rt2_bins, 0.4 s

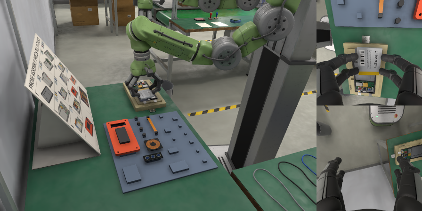R 472 -241 213, 0 0 -100, 0 100 0, 126, tips 18 -74 147, 18 74 147, -18 74 147, -18 -74 147. L 492 105 50, -8 2 -100, 97 24 -8, 46, tips 18 32 131, 18 -31 131, -18 -31 131, -18 31 131. Camera 558 938 537, -12 -83 -54, -99 12 5

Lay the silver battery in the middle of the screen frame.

0 128 128 128 128 128 128 0 128 128 128 128 128 128 128 128 128 128 128 128 121 89 117 129 130 128 192 128 128 128 128 128 128 128 128 128 128 128 128
